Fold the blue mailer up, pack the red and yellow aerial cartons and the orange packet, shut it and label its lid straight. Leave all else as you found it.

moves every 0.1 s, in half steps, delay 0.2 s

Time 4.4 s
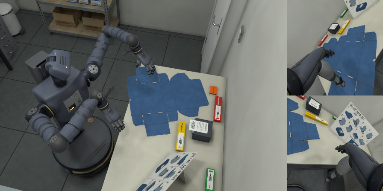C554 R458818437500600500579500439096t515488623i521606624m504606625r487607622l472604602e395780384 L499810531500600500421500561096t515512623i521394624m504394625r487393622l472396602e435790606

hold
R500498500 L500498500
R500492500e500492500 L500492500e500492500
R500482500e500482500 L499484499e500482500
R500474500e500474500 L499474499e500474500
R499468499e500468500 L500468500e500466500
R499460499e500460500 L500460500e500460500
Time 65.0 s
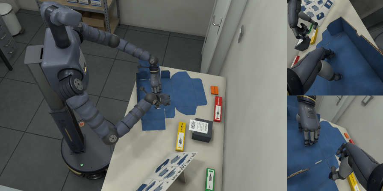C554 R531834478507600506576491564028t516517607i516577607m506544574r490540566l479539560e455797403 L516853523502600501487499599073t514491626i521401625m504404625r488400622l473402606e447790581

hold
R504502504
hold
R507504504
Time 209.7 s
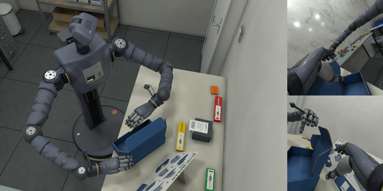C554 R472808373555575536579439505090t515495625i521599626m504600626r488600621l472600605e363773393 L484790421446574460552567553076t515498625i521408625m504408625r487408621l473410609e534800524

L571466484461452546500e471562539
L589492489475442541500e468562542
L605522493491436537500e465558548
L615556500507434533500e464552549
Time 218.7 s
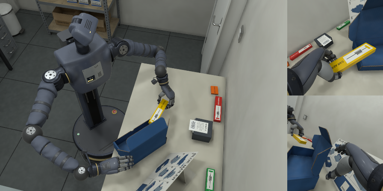C554 R472808372555575536579439505090t515495625i521599626m504600626r488600621l472600605e363773393 L529823469472592471420494559040t516485624i521429625m504431625r487434621l472434609e526810574

L435492418499520499500
L438496416497520494500
L440498413494522491500
L448498412493524490500
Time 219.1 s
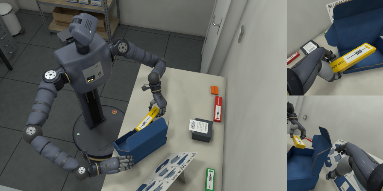C554 R472807372555575536579439505090t515495625i521599626m504600626r488600621l472600605e363773393 L514821452470592476429495571040t516485624i521429625m504431625r487434621l472434609e527816552

L456502409493526487500
L472518408492528483500
L486538416492524483500
L498568446493514490500
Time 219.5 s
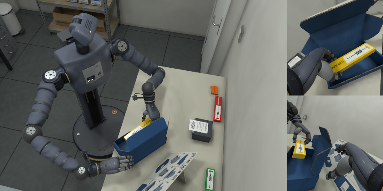C554 R472807372555575536579439505090t515495625i521599626m504600626r488600621l472600605e363773393 L503821432474594477444504583040t516485624i521429625m504431625r487434621l472434609e525819531

L506590475
L510600490
L509594494
L506576497500500500500
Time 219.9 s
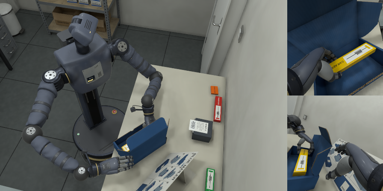C554 R472808372555575536579439505090t515495625i521599626m504600626r488600621l472600605e363773393 L503837421478595477452510587040t516485624i521429625m504431625r487434621l472434609e520823527

L503550497t499490499i499505499m500502500r501502500
L501524499t500497500i500502500m500501500r500501500
L501508501t500501500i500499500m500499500r500499500l500499500
Lt500502500i500498500m500498500r500498500l500497500
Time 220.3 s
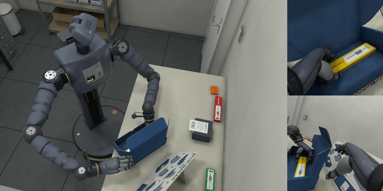C554 R472808372555575536579439505090t515495625i521599626m504600626r488600621l472600605e363773393 L504851420477595477453510587040t516486624i521429625m504431625r487434622l472434609e516828530

Lt500503500i500497500m500496500r500496500l500496500
Lt500504500i500496500m500496500r500496500l500495500
Lt500508500i500490500m500488500r500488500l501487500
Lt499507500r500487500l501486500
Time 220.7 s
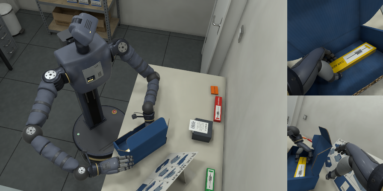C554 R472807372555575536579439505090t515495625i521599626m504600626r488600621l472600605e363773393 L504852420478595477452510587047t516488624i521426625m504428625r487430622l472431609e516829531

Lt499506500r500489500
Li500498500l500495500
Lt499502500m500499500l500497500
Lt498500500
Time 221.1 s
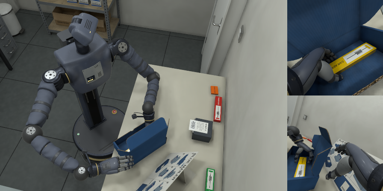C554 R472807372555575536579439505090t515495625i521599626m504600626r488600621l472600605e363773393 L504852420478595477452510587063t516495625i521417625m504417625r487417622l473416609e516829531

Ll500499500
Lt498499499
hold
L499494501t499498500
L497456506t499498500
L496416507t500497500e524472488
L494398511t501496500
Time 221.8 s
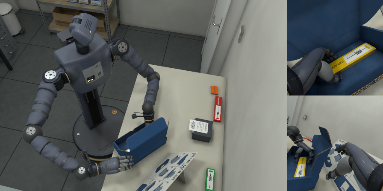C554 R472808372555575536579439505090t515495625i521599626m504600626r488600621l472600605e363773393 L504850421477595477452510587063t514494624i521417625m504416625r487416622l473413609e516829531

L495402518t501501500i500496500m500496500r500496500l500499500
L505426543503496500500
L517452567504490501500
L527472582504488501500l500499500
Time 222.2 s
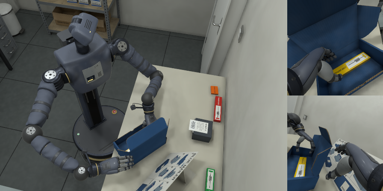C554 R472807372555575536579439505090t515495625i521599626m504600626r488600621l472600605e363773393 L503830424478595476452510587063t515492624i521414626m504414625r487413622l473413609e521822528

L535482591504486501500l500498500
L547490591506484500500
L557494587507482499500
L567498577507480499500
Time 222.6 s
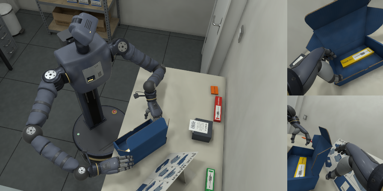C554 R472807373555575536579439505090t515495625i521599626m504600626r488600621l472600605e363773393 L510824443480595477443508582066t515494624i521413625m504413625r487412622l473410609e526819540

L575502569506480497500
L584504558506480497500
L591506548506478497500e508462560
L596510538504478496500
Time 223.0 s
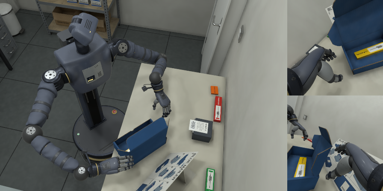C554 R472807372555575536579439505090t515495625i521599626m504600626r488600621l472600605e363773393 L525824459485596479432505573066t515494624i521413625m504413625r487412622l473410609e529813558

L597512531506478494500
L600512525506478494500
L602510521504478493500
L600510520504480493500
